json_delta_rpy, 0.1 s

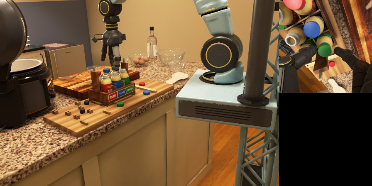R 582 -84 174, 2 -1 -100, 70 -71 2, 41, tips 0 -34 176, 30 122 159, 0 31 178, -30 124 158. Camera -44 982 470, 40 -85 -34, -91 -41 -5

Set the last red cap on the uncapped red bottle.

{"arm": {"position": {"x": 0.0, "y": 0.0, "z": 5.9}, "rotation": {"roll": 0.0, "pitch": 0.0, "yaw": 0.2}}}
